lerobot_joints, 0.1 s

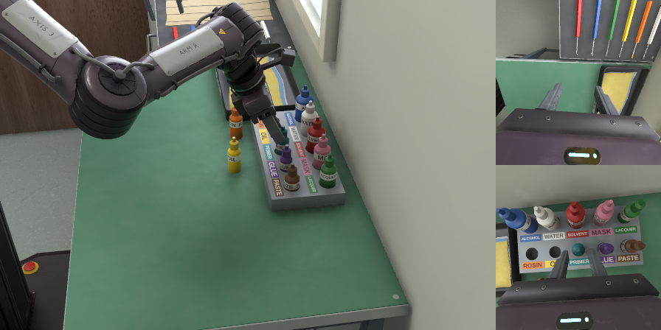R joints 51 31 -66 86 -64 -50 121, 570 -110 884, 43 0 -90, 0 -100 0, 36. L joints 98 86 -115 128 -66 -17 38, 373 332 950, 21 -1 -98, 98 0 21, 60. Torso joints 804. Base. Camera 383 -1126 1610, 10 78 -62, 99 -13 -1
{"right_j1.pos": 51.1, "right_j2.pos": 30.6, "right_j3.pos": -65.6, "right_j4.pos": 86.5, "right_j5.pos": -64.1, "right_j6.pos": -49.6, "right_j7.pos": 121.2, "right_grip.pos": 32, "left_j1.pos": 98.1, "left_j2.pos": 86.3, "left_j3.pos": -115.5, "left_j4.pos": 127.8, "left_j5.pos": -65.9, "left_j6.pos": -17.5, "left_j7.pos": 38.0, "left_grip.pos": 55, "t1.pos": 803.8, "forward.pos": 0.0, "left.pos": 0.0, "turn_left.pos": 0.0}

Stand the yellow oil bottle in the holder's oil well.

{"right_j1.pos": 51.3, "right_j2.pos": 30.7, "right_j3.pos": -64.1, "right_j4.pos": 88.2, "right_j5.pos": -67.8, "right_j6.pos": -50.1, "right_j7.pos": 123.8, "right_grip.pos": 32, "left_j1.pos": 98.1, "left_j2.pos": 86.3, "left_j3.pos": -115.5, "left_j4.pos": 127.8, "left_j5.pos": -65.9, "left_j6.pos": -17.5, "left_j7.pos": 38.0, "left_grip.pos": 55, "t1.pos": 803.7, "forward.pos": -0.1, "left.pos": -0.1, "turn_left.pos": 0.0}
